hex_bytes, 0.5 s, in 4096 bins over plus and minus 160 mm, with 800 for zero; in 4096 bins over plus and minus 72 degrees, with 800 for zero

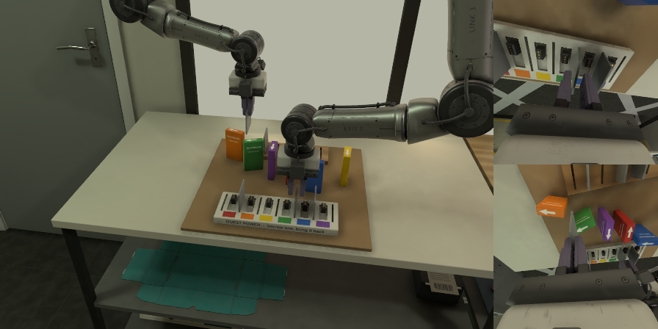R -1 493 1055, 0 100 0, 98 0 -17, 3. L 115 593 818, 0 100 0, 99 0 -17, 17. Base. Camera 692, -1 54 84, 100 1 0

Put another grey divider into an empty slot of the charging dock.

15573186E800800800FEEDB67BF648800800800D24800800800
